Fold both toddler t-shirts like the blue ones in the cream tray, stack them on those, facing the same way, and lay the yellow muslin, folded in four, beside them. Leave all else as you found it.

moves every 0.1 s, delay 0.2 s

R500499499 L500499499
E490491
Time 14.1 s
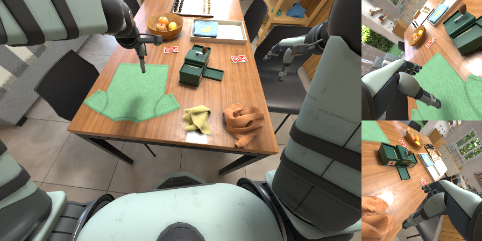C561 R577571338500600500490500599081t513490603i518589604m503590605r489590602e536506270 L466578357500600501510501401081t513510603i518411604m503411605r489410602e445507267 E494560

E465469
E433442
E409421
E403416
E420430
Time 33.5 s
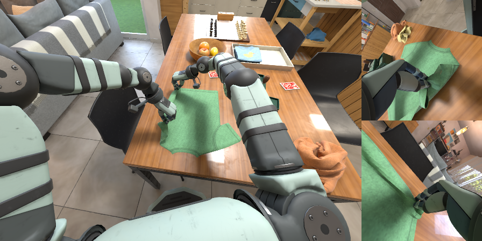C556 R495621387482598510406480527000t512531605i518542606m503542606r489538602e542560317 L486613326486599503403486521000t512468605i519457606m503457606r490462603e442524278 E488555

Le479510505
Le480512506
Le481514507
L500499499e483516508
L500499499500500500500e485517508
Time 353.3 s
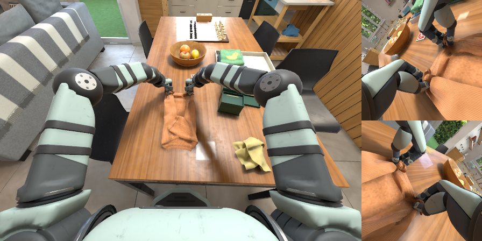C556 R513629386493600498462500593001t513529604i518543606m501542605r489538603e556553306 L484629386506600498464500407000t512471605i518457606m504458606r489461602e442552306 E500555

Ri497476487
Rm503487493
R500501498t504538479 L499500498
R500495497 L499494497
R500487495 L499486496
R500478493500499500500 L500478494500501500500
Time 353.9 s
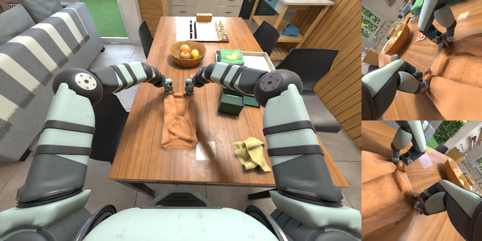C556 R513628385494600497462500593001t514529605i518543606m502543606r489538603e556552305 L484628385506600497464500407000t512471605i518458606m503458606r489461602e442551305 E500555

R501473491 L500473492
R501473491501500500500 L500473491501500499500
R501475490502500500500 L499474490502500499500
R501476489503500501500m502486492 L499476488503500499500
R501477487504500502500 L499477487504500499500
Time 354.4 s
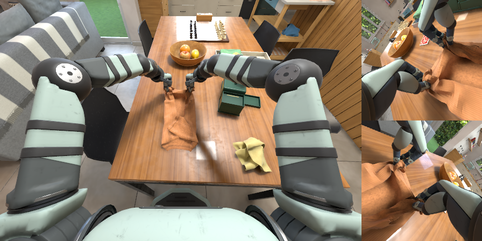C556 R513615381493600499462499592001t514529605i518543606m502543606r489538603e560542301 L484615381507600499463501407000t512471605i518458606m503458606r489461602e438541300 E500555

R501478486504500502500 L499479486504500498500
R501482487504500502500 L499482487504500498500
R501487490503500501500 L500487490503500498500
R501492494502500501500 L500493494502500499500
R501497497 L500497497
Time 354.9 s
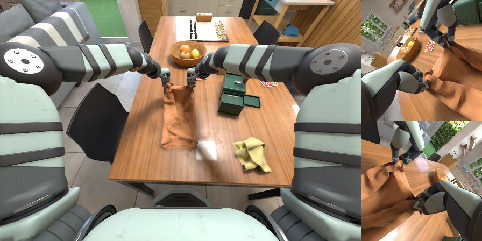C556 R513606376490599505462491592001t514529605i518543606m504543606r489538603e566534296 L484606376510599505463509408000t512471605i518458606m503458606r489461602e432533295 E500555

hold
hold
hold
hold
B499500500
B491500500
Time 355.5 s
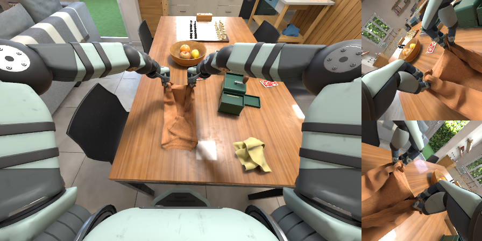C556 R513605375490599506462490592001t514529605i518543606m504543606r489538603e567534295 L484605375511599506463510408000t512471605i518458606m503458606r489461602e432533294 E500555

B476500500
R500497496501500500500 L499497496501500500500 B460500499
B449500499
B446500499
B451500500
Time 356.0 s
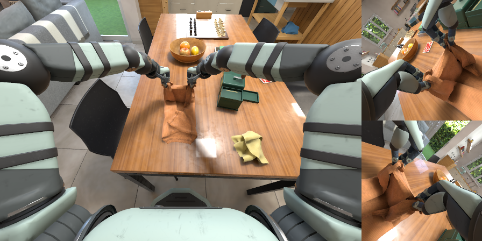C556 R513604374490599507462490592001t514529605i518543606m504543606r489538603e567533294 L483604374511599507463510408000t512471605i518458606m503458606r489461602e431532293 E500555

B462500500
B478500500
hold
hold
hold
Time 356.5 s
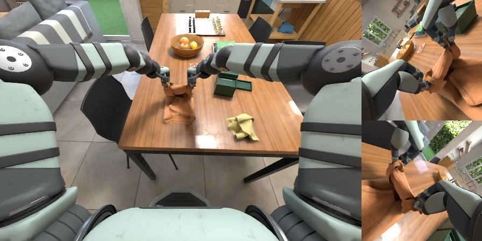C556 R513605376490599507462490592001t514529605i518543606m504543606r489538603e567534297 L483605376511599507463510408000t512471605i518458606m503458606r489461602e432533295 E500555

hold
hold
hold
hold
hold
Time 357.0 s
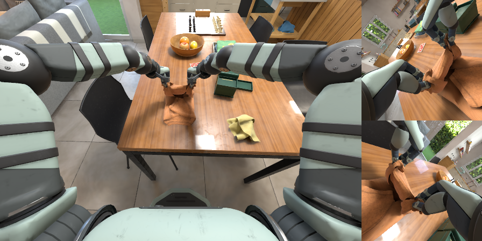C556 R513604375490599507462490592001t514529605i518543606m504543606r489538603e567533296 L483604375511599507463510408000t512471605i518458606m503458606r489461602e431533294 E500555

hold
hold
R500499493501500500500 L500499492501500500500
R501500486502500501500 L500499486502500499500
R501500480503499502500 L500500480503501499500
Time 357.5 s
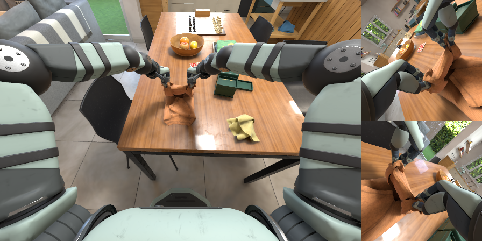C556 R513605373489599507462489592001t514529605i518543606m504543606r489538603e567533295 L483605373511599507463511408000t512471605i518458606m503458606r489461602e431532294 E500555

R501501476504499502500 L500502476504501499500
R501503475505499502500 L500504475505501498500
R501505476505499502500 L500504476505501498500
R501505478504499502500 L500505478505501498500
R501506478504498502500 L500506478505501498500
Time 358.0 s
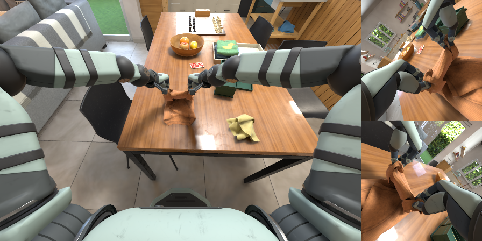C556 R514606363486598515461481590001t514530605i518544606m504543606r489538603e575530291 L484606363514598515462519409000t512471605i518458606m503458606r489461602e424529289 E500555

R501507479505498502500 L500507479504502498500
R501508480505499502500 L500508480505502498500
R500510481505499503500 L500511481505501498500
R501512482506499503500 L499513482505501497500
R501516483506499503500 L500516483506502497500
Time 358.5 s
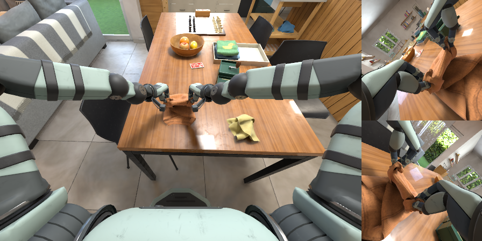C556 R514611352481595524459470586001t514530605i518544606m503543607r489538603e581531289 L484611352518595524461529413000t512470605i518458606m503458606r489461602e418530287 E500555

R500518483506499503500 L500518483506502497500
R500517485505499503500 L500517485506501497500
R501516487505499503500 L500516487505501498500
R500513490504499502500 L500514489504501498500
R501510493503499502500 L500510492503501498500
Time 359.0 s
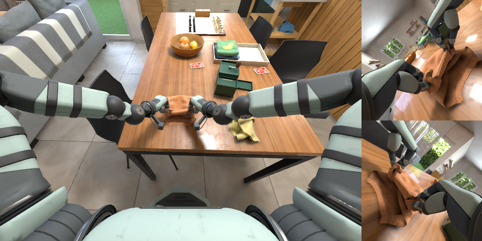C556 R514619345476592532460461583001t514530604i518544606m503543607r489538603e587539291 L484619345523592532461539417000t512470605i518457606m503457607r489461602e412538289 E500555

R500504496502499501500
L500501498501500500500
R500499499
hold
hold
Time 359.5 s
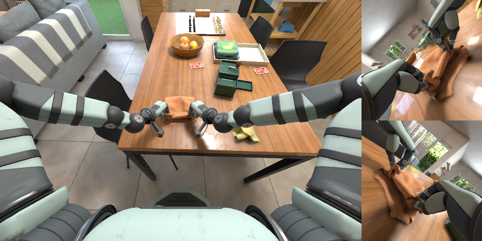C556 R514622344475590535459458581001t514530604i518544606m503543607r489538603e588542292 L484622343525590535461542418000t512470605i518457606m503457607r489461602e410542291 E500555

hold
L500500500
hold
R500500500
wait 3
R500498499499500500500t503533483i497479490m501489494r500503500 L500499499499500501500t505466482i498518491m501510494r500497501
R500497499498500499500t500511496i499500499m500507499r498516502e500498499 L500498499498500501500t502488495i499498499m500492499r499485503
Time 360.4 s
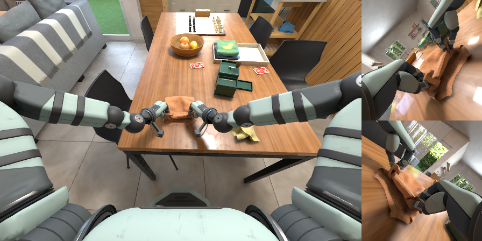C556 R514622344475590535459458581001t514530604i518544606m503543607r489538603e588543292 L484622344525590535461542418000t512470605i518457606m503457607r489461602e410542291 E500555

R500497499498500499500t498483501i500523501m499526501r498532501 L500497500498500501500t500517500i500473501m499474500r499469502e502497499
R501498498498501499500t498472500i500531499m498529499r499531500 L500497499498500501500t500528500i500471500m498470500r499467500e502497499
R501498499498501498500t498467499i499531497m499524498r502520498 L500497499497499501500t500534500i500473499m499476499r501479498e504495500
R500497499498500498500t499480499i499517498m500514498r503509498 L501497499497500501500t500520499i500484498m500486498r502491498
R499497499497500499500t500493499i499506499m500506499r502506499 L501497499498500502500t500507499i500493499r502495498
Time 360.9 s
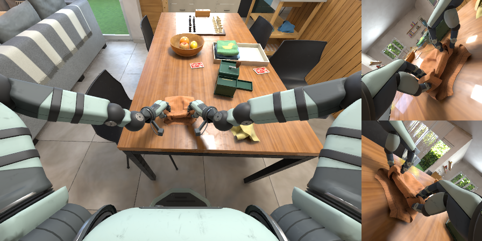C556 R514622344477592531459462583050t513508605i518571606m503571606r488570604e588540292 L484621343523592531460538416049t512492605i518430606m503429607r488429604e411540290 E500555

R500498498497500499500 L500498499498500502500r501496499
R500497499498500499500t500501500i500499500 L500498499497500501500t500499500
R500497499498500499500t500501500 L500497499497500501500
R500497499498500498500 L500497499498500501500
R500498499498500499500 L500497499498500501500m500501500
